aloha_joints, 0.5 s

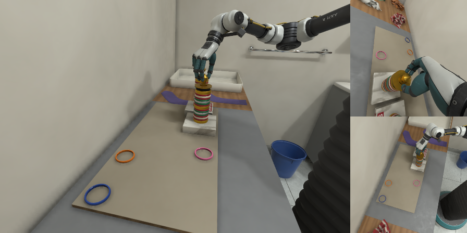R joints 8 66 102 81 -69 -23, 451 -451 253, 0 -1 -100, 85 53 -1, 35, tips 15 22 124, 24 72 125, 6 72 125, -10 41 66, -21 39 60. Torso joints 447. Base. Camera 733 240 438, -20 -87 -45, -98 21 2
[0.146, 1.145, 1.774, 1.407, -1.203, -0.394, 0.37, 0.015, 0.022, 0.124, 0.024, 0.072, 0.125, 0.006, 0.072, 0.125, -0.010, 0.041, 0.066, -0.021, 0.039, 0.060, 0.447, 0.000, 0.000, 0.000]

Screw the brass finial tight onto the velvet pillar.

[0.384, 0.991, 1.566, 1.504, -1.554, -0.875, 0.08, 0.017, 0.050, 0.115, 0.022, 0.058, 0.122, 0.006, 0.058, 0.121, -0.010, 0.041, 0.063, -0.021, 0.039, 0.057, 0.447, 0.000, 0.000, 0.000]
